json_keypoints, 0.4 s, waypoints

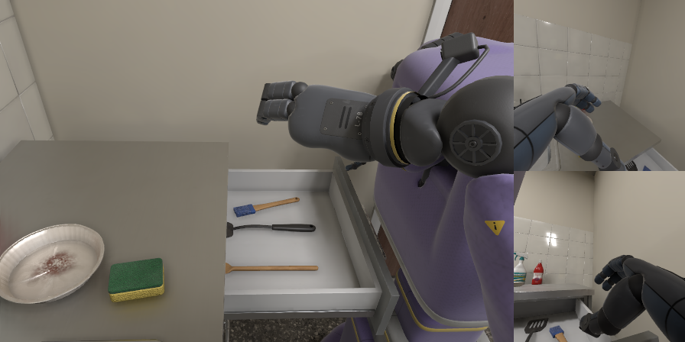R 238 -289 164, 87 29 -40, 50 -55 67, 52, tips 17 6 105, 26 74 107, 7 74 107. L 465 207 534, 1 -78 -63, -97 14 -20, 83, tips 17 11 104, 26 -92 107, 7 -92 107. Camera 549 584 729, -6 -81 -58, -100 5 4
{"right": {"points": [134.1, -323.0, 213.1, 220.4, -268.6, 140.2, 256.1, -308.4, 188.7], "thumb": [17.2, 6.2, 105.5], "index": [26.3, 73.9, 106.5], "middle": [7.2, 73.9, 106.5]}, "left": {"points": [462.9, 300.2, 609.3, 414.7, 214.1, 523.9, 514.3, 199.5, 544.0], "thumb": [16.7, 10.8, 104.2], "index": [26.3, -91.8, 106.6], "middle": [7.2, -91.8, 106.6]}}

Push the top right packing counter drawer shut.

{"right": {"points": [72.5, -315.7, 173.9, 147.7, -274.1, 82.7, 190.6, -300.4, 134.7], "thumb": [17.0, 6.5, 105.5], "index": [26.3, 73.6, 106.5], "middle": [7.2, 74.4, 106.6]}, "left": {"points": [463.2, 301.2, 609.1, 414.8, 214.8, 524.1, 514.5, 200.5, 543.8]}}
